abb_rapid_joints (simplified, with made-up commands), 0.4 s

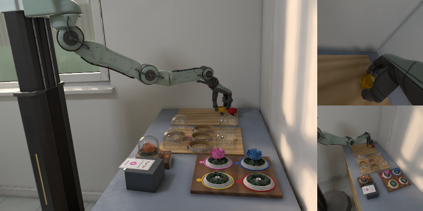R joints -33 53 37 5 -54 -8, 743 467 59, 0 0 -100, 78 63 0, 49, tips 19 20 149, 31 88 150, 8 88 150, -13 49 75. Torso joints 640. Base. Camera 750 -1186 550, -22 94 -27, 97 21 -8
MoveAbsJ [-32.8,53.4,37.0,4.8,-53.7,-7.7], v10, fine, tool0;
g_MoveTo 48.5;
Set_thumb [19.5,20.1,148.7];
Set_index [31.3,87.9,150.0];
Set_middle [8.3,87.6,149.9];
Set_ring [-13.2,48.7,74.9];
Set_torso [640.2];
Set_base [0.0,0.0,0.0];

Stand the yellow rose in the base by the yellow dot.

MoveAbsJ [-32.8,52.8,44.2,4.4,-60.2,-7.0], v100, fine, tool0;
g_MoveTo 33.9;
Set_thumb [19.8,25.9,148.1];
Set_index [30.9,85.0,149.5];
Set_middle [8.2,84.0,149.2];
Set_ring [-13.2,49.7,71.4];
Set_base [0.1,0.0,0.0];
